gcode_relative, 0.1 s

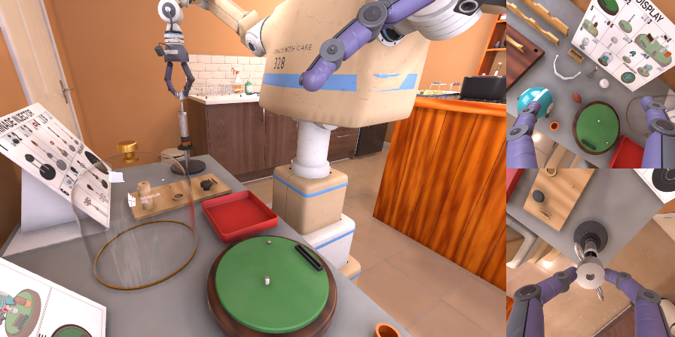R 317 -347 1071, 0 0 -100, 59 -80 0, 28, tips 0 -23 145, 0 22 145. L 345 436 1114, 55 3 -83, 54 -78 33, 126, tips 0 75 146, 0 -74 147. Base. Camera 520 516 1139, -46 -80 -39, -87 50 1

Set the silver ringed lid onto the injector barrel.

T1 G91 G1 X0.2 Y0.4 Z-5.6 A0.0 B0.0 C0.7 S13.3
